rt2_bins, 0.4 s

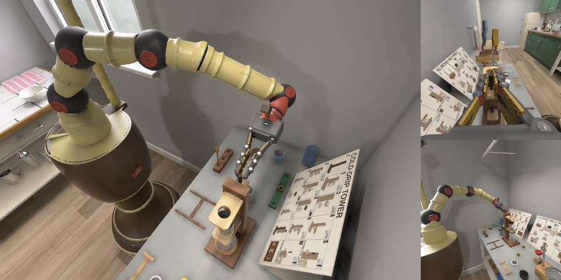R 707 39 339, -6 -96 -27, -100 6 0, 10. Base. Camera 827 -278 838, -39 56 -74, 87 49 -8

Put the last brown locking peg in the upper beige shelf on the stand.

0 128 126 124 128 128 128 255 128 128 128
